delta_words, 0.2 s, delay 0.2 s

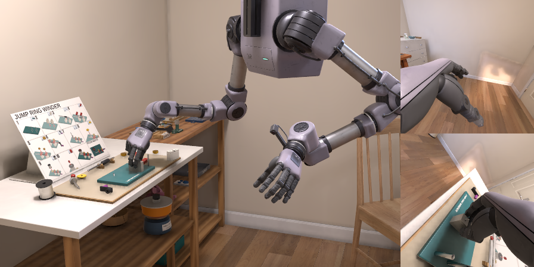R -259 562 1823, -30 95 9, -32 -1 -95, 18, tips 15 31 124, 22 64 125, 5 63 126, -12 43 55, -28 40 50. L 157 454 1234, -70 69 -18, -8 17 98, 96, tips 15 12 123, 26 -105 124, 5 -106 125, -16 -106 122, -40 -102 103. Base. Camera 619, 0 24 97, 100 2 0

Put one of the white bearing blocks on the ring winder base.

R right 5 up 32 tipnear 1 cw 2 open 11t500493500i501507500m500507500r500499503l500499503 L right 0 B500500500
